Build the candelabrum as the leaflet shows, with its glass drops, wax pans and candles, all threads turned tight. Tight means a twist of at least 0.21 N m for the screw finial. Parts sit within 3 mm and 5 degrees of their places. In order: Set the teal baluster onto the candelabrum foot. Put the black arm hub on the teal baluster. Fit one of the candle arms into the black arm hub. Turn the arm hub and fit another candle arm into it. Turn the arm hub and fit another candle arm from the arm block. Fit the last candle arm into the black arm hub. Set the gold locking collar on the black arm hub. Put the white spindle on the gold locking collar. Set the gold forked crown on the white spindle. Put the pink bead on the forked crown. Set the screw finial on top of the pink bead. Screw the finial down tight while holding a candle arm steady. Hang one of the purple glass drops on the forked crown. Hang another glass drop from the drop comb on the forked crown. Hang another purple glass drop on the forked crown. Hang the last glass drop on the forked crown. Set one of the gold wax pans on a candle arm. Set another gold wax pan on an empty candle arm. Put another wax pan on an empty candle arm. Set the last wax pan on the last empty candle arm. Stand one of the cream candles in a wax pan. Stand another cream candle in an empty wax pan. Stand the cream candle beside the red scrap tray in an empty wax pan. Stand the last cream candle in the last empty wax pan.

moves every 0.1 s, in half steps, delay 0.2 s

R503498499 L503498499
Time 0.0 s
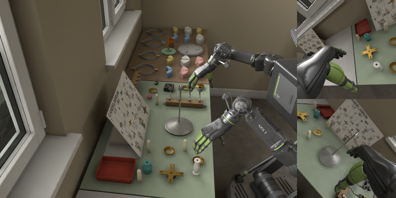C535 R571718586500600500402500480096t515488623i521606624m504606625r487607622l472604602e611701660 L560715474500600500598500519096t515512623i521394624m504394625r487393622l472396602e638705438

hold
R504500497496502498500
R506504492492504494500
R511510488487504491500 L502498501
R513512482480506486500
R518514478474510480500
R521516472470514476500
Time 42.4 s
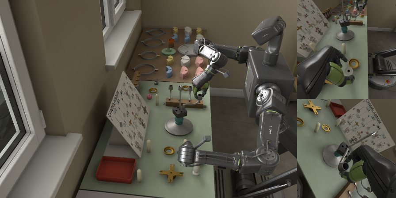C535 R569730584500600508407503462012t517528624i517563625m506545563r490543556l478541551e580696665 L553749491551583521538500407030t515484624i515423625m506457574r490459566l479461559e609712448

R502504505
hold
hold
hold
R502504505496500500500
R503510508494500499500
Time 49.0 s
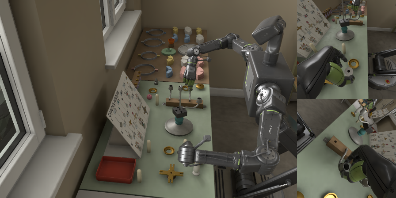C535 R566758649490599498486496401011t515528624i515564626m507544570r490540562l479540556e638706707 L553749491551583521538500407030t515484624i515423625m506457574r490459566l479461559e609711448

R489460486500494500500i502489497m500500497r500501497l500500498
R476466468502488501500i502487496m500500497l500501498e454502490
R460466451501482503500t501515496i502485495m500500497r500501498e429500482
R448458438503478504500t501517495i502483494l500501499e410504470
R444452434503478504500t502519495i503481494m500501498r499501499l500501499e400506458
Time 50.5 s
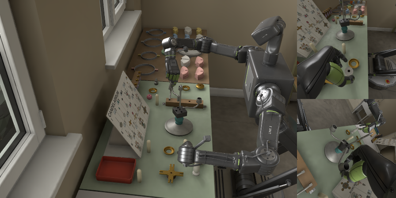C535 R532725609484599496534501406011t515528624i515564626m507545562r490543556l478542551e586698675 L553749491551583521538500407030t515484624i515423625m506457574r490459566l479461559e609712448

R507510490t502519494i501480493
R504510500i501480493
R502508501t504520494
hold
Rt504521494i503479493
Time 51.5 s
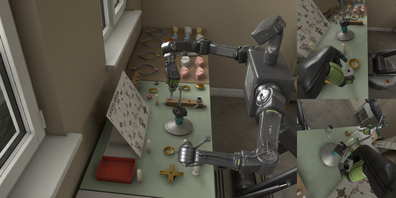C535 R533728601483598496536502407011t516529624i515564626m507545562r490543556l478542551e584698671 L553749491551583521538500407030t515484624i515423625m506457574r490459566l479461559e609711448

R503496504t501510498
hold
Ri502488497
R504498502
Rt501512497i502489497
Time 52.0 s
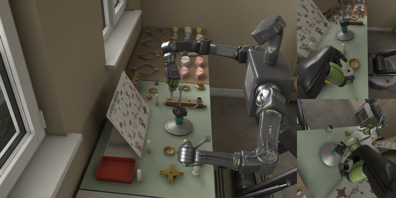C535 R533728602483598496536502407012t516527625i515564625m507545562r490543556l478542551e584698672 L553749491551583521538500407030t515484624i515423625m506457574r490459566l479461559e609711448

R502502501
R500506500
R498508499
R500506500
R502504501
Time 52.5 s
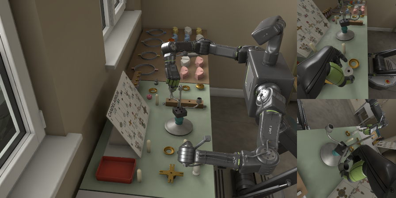C535 R533728602483598496536502407012t516528625i516564626m507545562r490543556l478542551e584699672 L553749491551583521538500407030t515484624i515423625m506457574r490459566l479461559e609711448

R504504502
R504504502
R504504502
R502506501499500497500
R499506502501500494500
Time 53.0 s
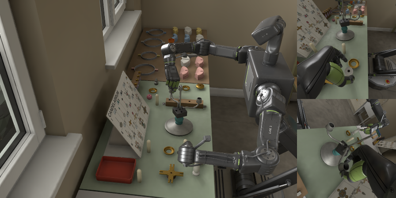C535 R533730601483598496536502407012t516528625i516564626m507545562r490543556l478542551e584700671 L553749491551583521538500407030t515484624i515423625m506457574r490459566l479461559e609711448

R497504501501500494500
R500500500
hold
hold
hold
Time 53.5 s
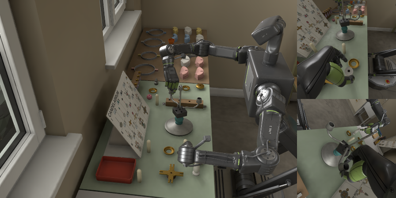C535 R532732601487599496536501407012t516528625i516564626m507545562r490543556l478542551e583701670 L553749491551583521538500407030t515484624i515423625m506457574r490459566l479461559e609711448

R499504502499500497500
R496512503498500495500
R497514501498500495500
R500512500500500496500
R502510501
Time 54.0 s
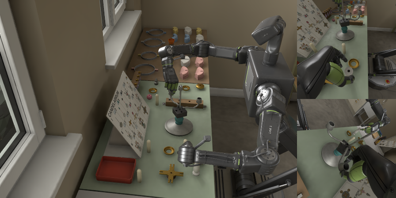C535 R532734601489599495536500407012t516528625i516564626m507545562r490543556l478542551e583701669 L553749491551583521538500407030t515484624i515423625m506457574r490459566l479461559e609711448

R504508502500502500500
R515504505500514500500
R529500510500528500500
R545498509499542502500
R555498507499552502500e551496568
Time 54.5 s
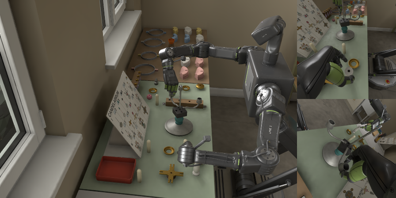C535 R532737601491599496532499405013t516527625i516564625m507545562r490543556l478542551e584703670 L553749491551583521538500407030t515484624i515423625m506457574r490459566l479461559e609711448

R559498503500556500500t500514497i501489497
R560498497498558499500t500516496i501486496
R559498490498558499500t500518495i502484495
R557498484498558499500t502520494i503482494
R556498479498558499500t502522493i503481493
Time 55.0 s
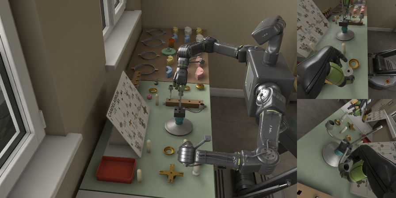C535 R546736603489599501485500401012t515527625i515564625m507545562r490543556l478542551e596702686 L553749491551583521538500407030t515484624i515423625m506457574r490459566l479461559e609711448

R552498472499558497500t503524492i504479492
R548498468501558498500t502524492
R544498462500558500500
R540498457500560500500
R535500457500558500500e436482423
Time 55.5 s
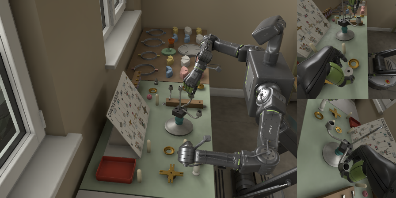C535 R561736596492599507433500426012t515528625i516563625m507545562r490543556l478542551e597698687 L553749491551583521538500407030t515484624i515423625m506457574r490459566l479461559e609711448

R526500462500548500500
R517498471500536500500
R510498485500520500500
hold
hold
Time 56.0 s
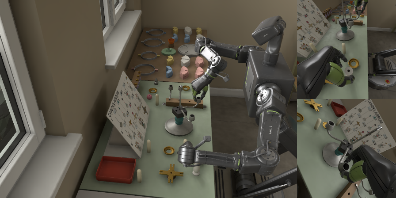C535 R569737586495600509408499461012t515528625i516564625m507545562r490543556l478542551e583695670 L553749491551583521538500407030t515484624i515423625m506457574r490459566l479461559e609712448

hold
hold
Rt501520494i502481494
R501498498501500498500t501518495i501484495
Rt501516496i501486496
R502500501t501512497i502490497
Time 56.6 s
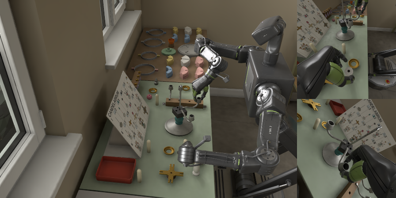C535 R569737586496599509408500462012t515528625i516564625m507545562r490543556l478542551e582695668 L553749491551583521538500407030t515484624i515423625m506457574r490459566l479461559e609711448

Rt501514496i502487496
Rt501512497i502489497
hold
Rt501506499i501495499
R502498501t500501500i499500500
R502496501t500498500i500502500
Rt500496500i500504500
R499490506t500493499i500508499m500500502r500499502l500499501
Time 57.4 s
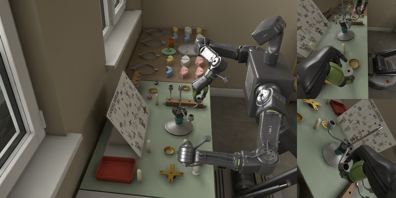C535 R569737586497599509408500462013t515526625i515564626m507545562r490543556l478542551e582695667 L553749491551583521538500407030t515484624i515423625m506457574r490459566l479461559e609711448

R497478514499496502500i500507500m500499506r500497503l500500503
R494482533499486502500t500498500r500498506l500499503
R489500562500472500500i500501500m500500506r500499504l501498506
R483514579500466500500t500501500m499500506r500500503
R480518584497464501500r500500502l500500503
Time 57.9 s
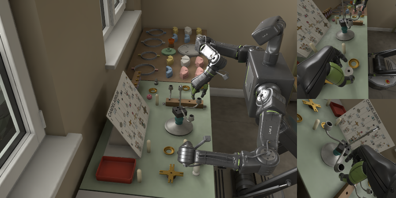C535 R567734589495599509409500458024t515519624i515573625m507544567r490540559l478541554e584694672 L553749491551583521538500407030t515484624i515423625m506457574r490459566l479461559e609711448

R481518582498462499500r500500502l500500502
R482518580500462500500m500500502r500500502
R482518580499464502500r500500502
R481518582499464502500r500500502
R480518584499462502500
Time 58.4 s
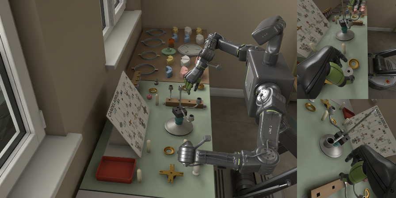C535 R562739610493600506429500430023t515520624i515573625m506544573r490540564l478539559e608700696 L553749491551583521538500407030t515484624i515423625m506457574r490459566l479461559e609711448

R478518583499462502500e550500521
R479518581499462502500e536502514
R481518582499462502500e523506507
R482520580499462502500e513506505
R479516581499462502500e500504500
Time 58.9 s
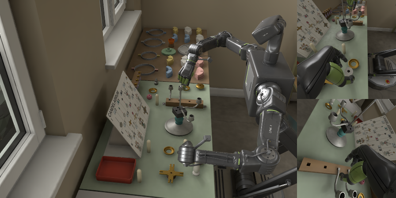C535 R556744632490600502456497410023t515520624i515573625m506544574r490540566l478539559e625701704 L553749491551583521538500407030t515484624i515423625m506457574r490459566l479461559e609711448

R484522568500468500500e493512496
R490530546502478501500
R496526525501488503500
R500512509
hold
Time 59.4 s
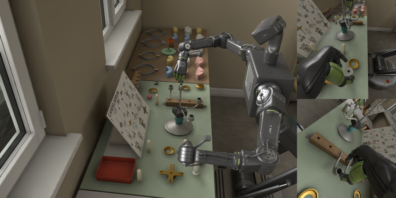C535 R551749649490599497483496402023t515520624i515573625m506544574r490540566l478539559e625703704 L553749492551584521538500407030t515484624i515423625m506457574r490459566l479461559e609711448

hold
hold
hold
R502516501
R503532499501498498500
R503532499
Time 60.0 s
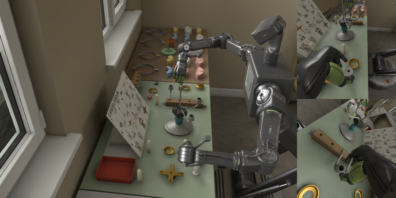C535 R550752651489599497486496401023t515520624i515573625m506544574r490540566l478539559e625704704 L553749491551583521538500407030t515484624i515423625m506457574r490459566l479461559e609711448

R502520501
R502510501
hold
R502498501
hold
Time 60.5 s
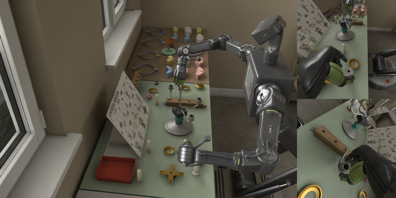C535 R550759651490599498487496401023t515520624i515573625m506544574r490540566l478539559e625706704 L553749491551583521538500407030t515484624i515423625m506457574r490459566l479461559e609711448

hold
hold
hold
R502496501
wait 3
R502500501t500505500i500496500
R503502499
Rt500505500i500496500
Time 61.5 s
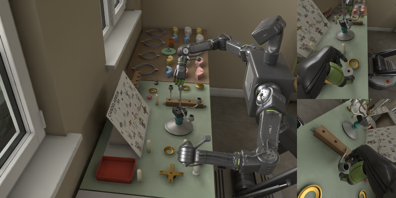C535 R550758651490599498487496401023t515520624i515573625m506544574r490540566l478539559e625706704 L553749491551583521538500407030t515484624i515423625m506457574r490459566l479461559e609711448

Rt500504500i500496500
Rt500504500i500496500
Rt500499500i500495500
Ri500495500
Ri500495500
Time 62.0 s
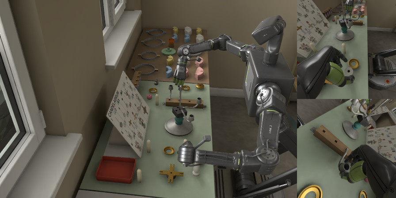C535 R550759651490599498487496401014t515526625i515567625m506544574r490540566l478539559e625707704 L553749491551583521538500407030t515484624i515423625m506457574r490459566l479461559e609711448

R502496501t500507499i500496499
R501494503t501515497i502489496m500500497r500500498l501500498
R501486503t502522494i503481493r500500497
R503476504t501521493i503479492m500500497l501500497
R504464502i503478492m500500497r500500497
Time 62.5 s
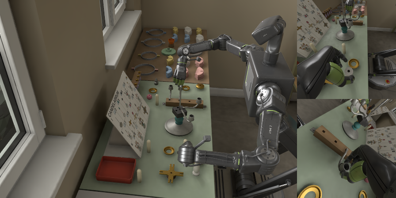C535 R550758651490599498487496401012t515527624i516565625m506544573r490540565l479539558e625706703 L553749491551583521538500407030t515484624i515423625m506457574r490459566l479461559e609711448

R501454498t501517495i503481494m500500497r500500497l500500498
R491456482501494503500t502519495i503479493m500500497l500500498
R482462460501486503500t503521494m500500497r500500497l500500498
R471460438501476503500i504479492m500500497l500501498e438490473
R463450423503472504500t502521493m500500497r500501497l500501498e419482461
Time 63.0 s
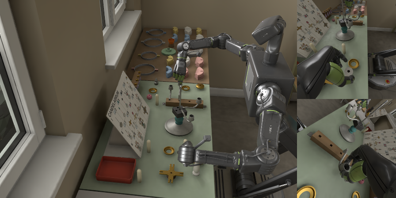C535 R549749649489599498490497401011t515528624i515564625m506544568r490540561l479539555e623704703 L553749492551583521538500407030t515484624i515423625m506457574r490459566l479461559e609711448

R460444415504470504500
R460444415503468504500m500500497l500501498
R460442415502468505500r500501499
R461446418502470505500
R461444418502470505500e427466423
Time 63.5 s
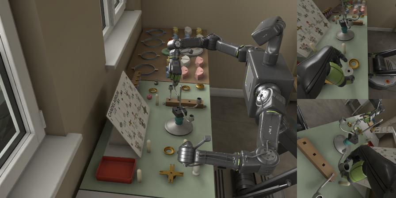C535 R539737630487599497514499401011t515528624i516564625m506544565r490541557l478541552e602701692 L553749491551583521538500407030t515484624i515423625m506457574r490459566l479461559e609712448

R465448418502470505500m500501500r499501499
R483472422502478505500
R503498432501488503500
R509508460
R510510485
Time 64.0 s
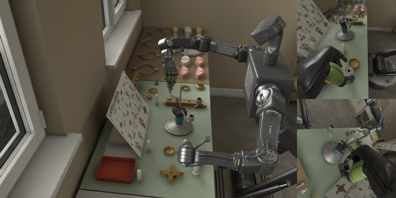C535 R530725605484599495541503409011t515528624i516564625m506545563r490542556l478541551e584694672 L553750491551583521538500407030t515484624i515423625m506457574r490459566l479461559e609711448

R505510498t503515496i501486495m500500499r500501499l500501500
R502508501t502509498i500491497
hold
hold
R504498502
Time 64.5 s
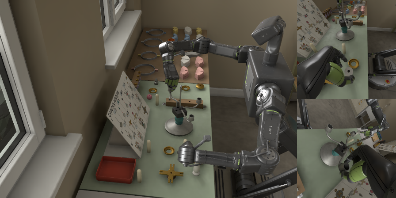C535 R531727601484599495542502409012t516528624i515564625m506545562r490543556l478542551e583695669 L553749491551583521538500407030t515484624i515423625m506457574r490459566l479461559e609711448

hold
hold
R504496502499494502500
R505498503497490501500
R504502500
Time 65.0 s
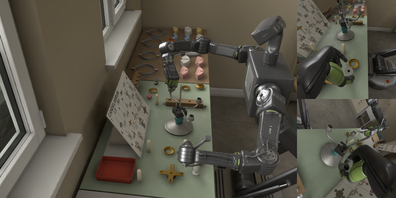C535 R531728601483598495542502409012t516527624i515565625m506545562r490543556l478542551e583695669 L553749491551583521538500407030t515484624i515423625m506457574r490459566l479461559e609711448

R504504502500498500500
R504504502
R504504502
R504504502
R502504501
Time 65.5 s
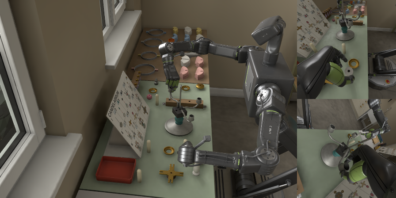C535 R532729601483598494546502411012t516527624i515565625m506545562r490543556l478542551e583696669 L553749491551583521538500407030t515484624i515423625m506457574r490459566l479461559e609711448

R502504501
R502504501t500510498
R501506503500500496500
R499506502501500494500
R500502500500500496500
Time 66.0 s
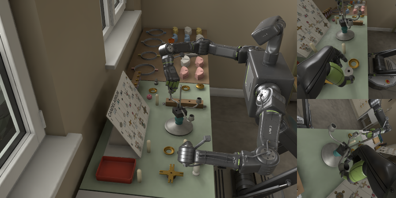C535 R532731601484598494546502411013t516527624i515564625m506545562r490543556l478542551e583697669 L553749491551583521538500407030t515484624i515423625m506457574r490459566l479461559e609711448

hold
hold
hold
hold
R502498501
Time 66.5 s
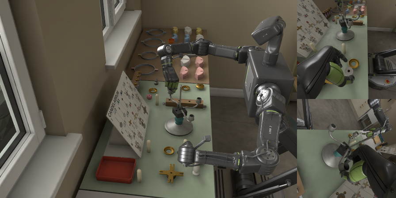C535 R531731601487599494546501411012t516527625i515564625m506545562r490543556l478542551e582698668 L553749491551583521538500407030t515484624i515423625m506457574r490459566l479461559e609711448

hold
hold
R500506500499500497500t499510498
R497512501501500494500e493496487
R497514501501500494500
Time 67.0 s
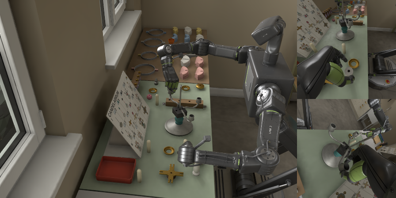C535 R531732601487599494546501411013t516527625i515564625m506545562r490543556l478542551e582698668 L553749491551583521538500407030t515484624i515423625m506457574r490459566l479461559e609711448

R498512499
R500510500
R504506502
R515504505500512500500
R527500509500524500500
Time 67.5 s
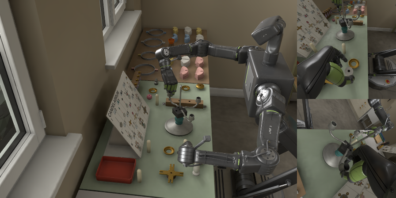C535 R530735600490599494546499411013t515527625i515564625m506545562r490543556l478542551e581698666 L553749491551583521538500407030t515484624i515423625m506457574r490459566l479461559e609711448

R539498511498538499500
R548498511498548499500t501512497
R553498506500552500500t501513496i502489497m500500501
R554498500500552500500t501515496i502487497e544484554
R554498496498552499500t501517495i502485496
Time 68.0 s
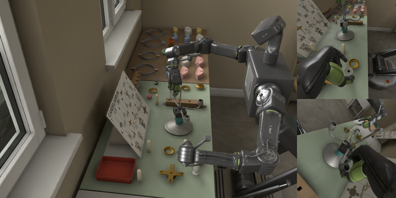C535 R539736603489599498516499401013t515527625i515564625m506545562r490543556l478542551e588700678 L553749491551583521538500407030t515484624i515423625m506457574r490459566l479461559e609711448

R554498491498552499500t502519494i503483494
R552498486500552500500t502522493i503481493
R552500481500554500500
R550498476498554499500t502522493i503481493
R546498472498554499500
